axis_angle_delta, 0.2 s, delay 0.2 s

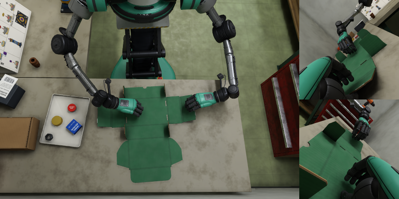R 495 -72 22, 10 26 -96, 8 96 27, 22, tips 15 30 124, 21 66 125, 4 66 125, -12 66 122, -28 68 109. L 494 217 37, 13 -47 -87, -2 88 -47, 24, tips 15 -27 125, 21 -66 126, 4 -66 125, -12 -66 122, -28 -69 109. Base. Camera 831 -53 1111, -33 5 -94, 7 100 3

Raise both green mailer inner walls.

right position: 0.0 0.1 -0.7; rotation: 0.78 0.54 0.31 0.4; gripper: 2.5; thumb: -0.1 -0.3 0.1; index: 0.0 0.0 0.0; ring: 0.0 -0.1 0.0; little: 0.0 0.0 0.0
left position: -0.2 -0.9 0.7; rotation: -0.32 0.93 -0.18 6.1; gripper: 2.2; thumb: 0.0 -0.2 0.0; index: 0.0 0.0 0.0; middle: 0.0 0.0 0.0; ring: 0.0 0.0 0.0; little: 0.0 0.1 0.0
base: 0.0 0.0 0.0
